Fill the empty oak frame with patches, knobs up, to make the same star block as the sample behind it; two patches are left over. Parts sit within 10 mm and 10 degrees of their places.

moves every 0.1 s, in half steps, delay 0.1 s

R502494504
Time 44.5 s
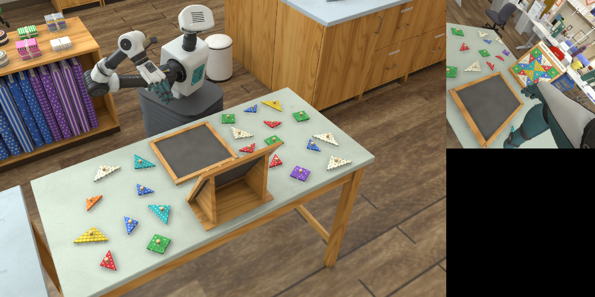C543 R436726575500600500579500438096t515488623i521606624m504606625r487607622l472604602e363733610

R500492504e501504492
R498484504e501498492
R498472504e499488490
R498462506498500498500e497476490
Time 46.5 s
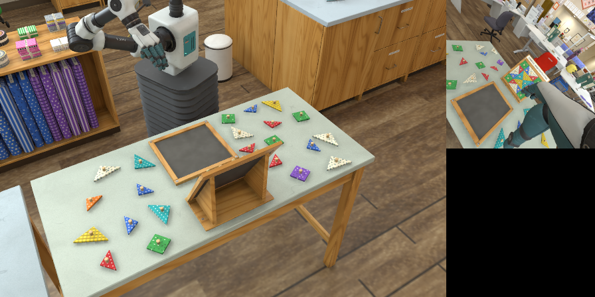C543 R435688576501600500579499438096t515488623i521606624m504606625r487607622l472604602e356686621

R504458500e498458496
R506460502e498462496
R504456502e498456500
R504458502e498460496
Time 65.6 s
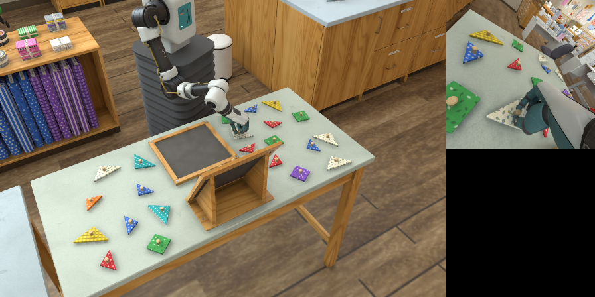C543 R516790591500600499600500503003t515532624i516556625m506544573r490540565l479539559e441764643

Rm500500497r500500497l500500498
R500490502t500506499m500500497l500500498
R500484502m500500497r500501498l500501498
R500470502
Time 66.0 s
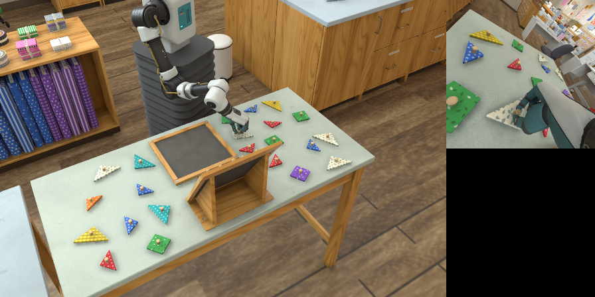C543 R516789590500600499600500503003t515532624i516556626m506544569r490540561l479539556e441764643

R496458502500502500500
R480442493500510500500m500500498r499501498l500501499
R459438485500518502500
R438452476500526502500
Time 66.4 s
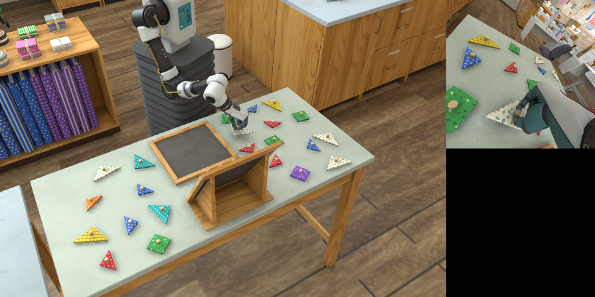C543 R514782590500600499600500501003t515532624i516556626m506544567r490541560l479541554e441763641

R428474471500532500500
R424490467500534500500
R424498467500534500500
R430508471500530500500
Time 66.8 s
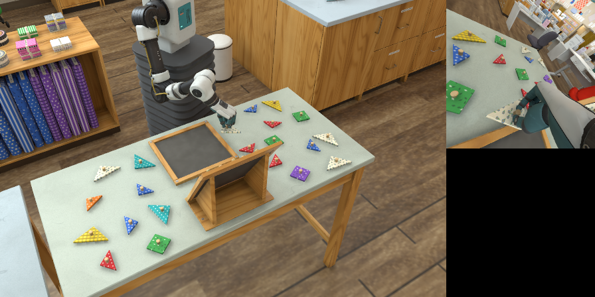C543 R500776583500600500598500479003t515532624i516556626m506544566r490542559l478541554e427764636

R438516474500528500500
R455522483500520500500
R473524490500512500500
R488516497
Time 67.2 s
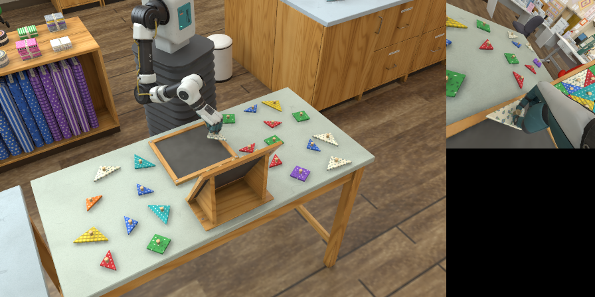C543 R488779577500600500592500461003t515532624i516556626m506544566r490542559l478541554e410763632

hold
hold
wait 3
R502498500
hold
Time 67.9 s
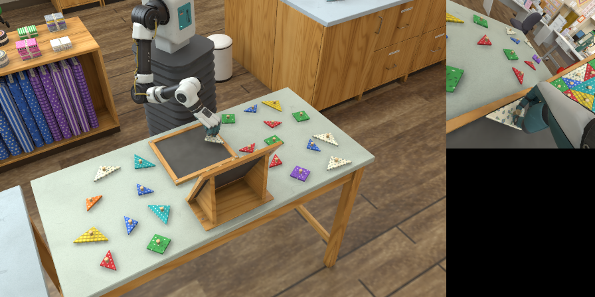C543 R486781577500600500591500459003t515532624i516556626m506544566r490542559l478541554e407763632

hold
hold
R502508502
R502520502500498500500
R502526504
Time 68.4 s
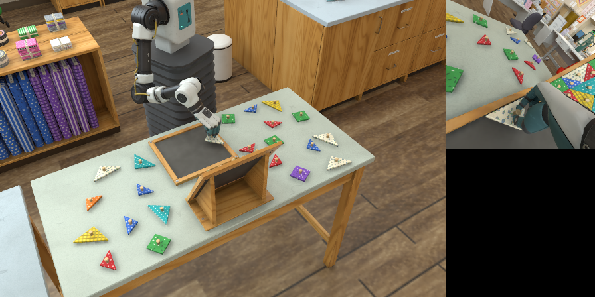C543 R486782576500600500591500459003t515532624i516556626m506544566r490542559l478541554e407763632

R502520504
R502514504
R502508502
R504502504
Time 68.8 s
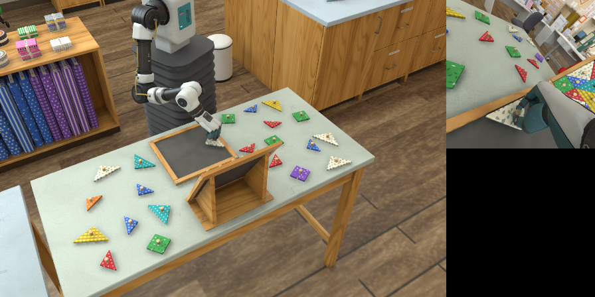C543 R486787577500600500592500460003t515532624i516556626m506544566r490542559l478541554e408764635

R506500506
hold
Rt502507498i501495498
hold
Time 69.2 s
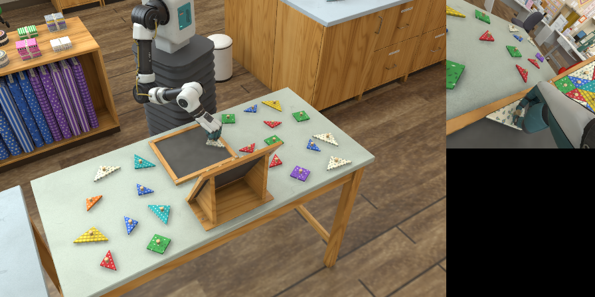C543 R487788577500600500591500460003t514532625i516556626m506544566r490542559l478541554e409765636

hold
hold
Rt501505499i500496499
Rt500502500i500499500
R502496502t500499500i500501500
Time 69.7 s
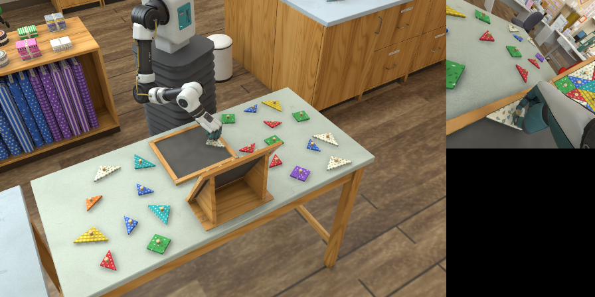C543 R487788577500600500592500460003t515532624i516556626m506544566r490542559l478541554e409765636

R502494502t500497500i500503500
R502488502t501495500i500505500
R502480502t501486500i499516500m500499503r500499503l500500502
R504468502t500490500i499514500m500498504r500498503
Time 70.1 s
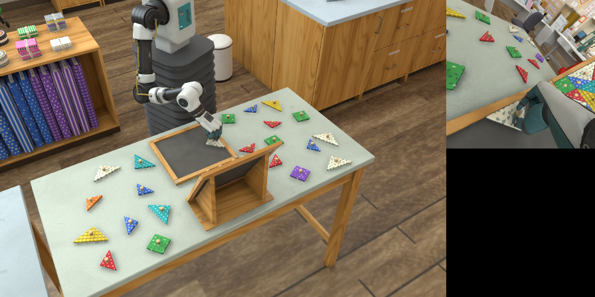C543 R487787577500600500592500460008t515529625i516559626m506544566r490542559l478541554e409765635

R514458501t500496500m500498504r501498504l501498503
R542456501500502500500m500500502r500499503l501498503
R572462501m500502504r500500502l501499503
R594474500500504500500r500500502l500500502
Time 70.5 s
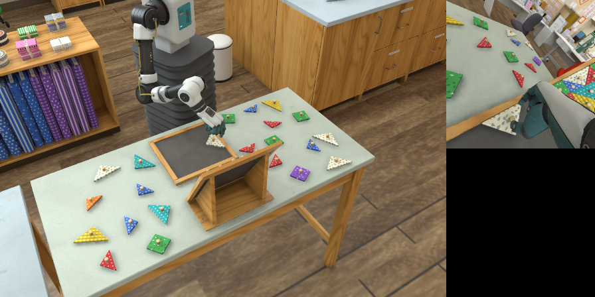C543 R491780577500600500591500459022t515520625i515573626m506542570r490539563l479539557e415764634

R604482501l500500502
R608488501498504500500r500501502
R606490501m500500501
R604494501500504500500
